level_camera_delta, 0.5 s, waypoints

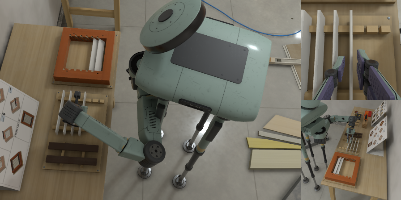R -218 1389 625, 2 91 42, 100 0 -5, 22. Base. Camera 1451, 6 89 45, 100 -7 0

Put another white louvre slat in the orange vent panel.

R500514500500500500500
